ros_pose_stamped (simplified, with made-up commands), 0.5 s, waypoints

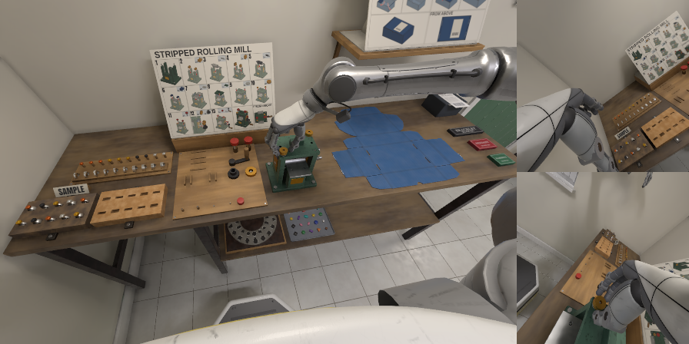R 538 -155 176, 1 -1 -100, 7 100 -1, 25, tips 15 30 134, 26 73 136, 6 70 135, -12 46 61. L 434 517 445, 0 0 -100, -100 0 0, 104, tips 9 10 133, 25 -112 135, 6 -113 135, -11 -113 131. Base. Head -9 51. Camera 128 -10 602, 61 -10 -78, -16 -99 0
right_pose: {position: {x: 0.5382, y: -0.1546, z: 0.1759}, orientation: {x: 0.035, y: 0.999, z: -0.004, w: 0.006}}
right_gripper: {position: 0.0254}
right_thumb: {thumb_x: 0.0152, thumb_y: 0.0301, thumb_z: 0.1337}
right_index: {index_x: 0.0264, index_y: 0.0730, index_z: 0.1360}
right_middle: {middle_x: 0.0058, middle_y: 0.0703, middle_z: 0.1346}
right_ring: {ring_x: -0.0115, ring_y: 0.0456, ring_z: 0.0609}
left_pose: {position: {x: 0.4341, y: 0.5172, z: 0.4453}, orientation: {x: 0.707, y: -0.707, z: 0.000, w: 0.001}}
left_gripper: {position: 0.1037}
left_thumb: {thumb_x: 0.0088, thumb_y: 0.0099, thumb_z: 0.1331}
left_index: {index_x: 0.0249, index_y: -0.1125, index_z: 0.1348}
left_middle: {middle_x: 0.0065, middle_y: -0.1125, middle_z: 0.1353}
left_ring: {ring_x: -0.0114, ring_y: -0.1133, ring_z: 0.1313}
base: {forward: 0.0000, left: 0.0000, turn_left: 0.000}
head: {pan: -0.158, tilt: 0.897}

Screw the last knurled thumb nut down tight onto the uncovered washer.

right_pose: {position: {x: 0.5373, y: -0.1525, z: 0.1759}, orientation: {x: -0.507, y: 0.862, z: -0.002, w: -0.002}}
right_gripper: {position: 0.0180}
right_thumb: {thumb_x: 0.0153, thumb_y: 0.0332, thumb_z: 0.1347}
right_index: {index_x: 0.0261, index_y: 0.0666, index_z: 0.1357}
right_middle: {middle_x: 0.0066, middle_y: 0.0678, middle_z: 0.1356}
right_ring: {ring_x: -0.0112, ring_y: 0.0430, ring_z: 0.0709}
left_pose: {position: {x: 0.4350, y: 0.5170, z: 0.4451}, orientation: {x: 0.707, y: -0.707, z: 0.000, w: 0.002}}
base: {forward: 0.0000, left: -0.0001, turn_left: 0.000}
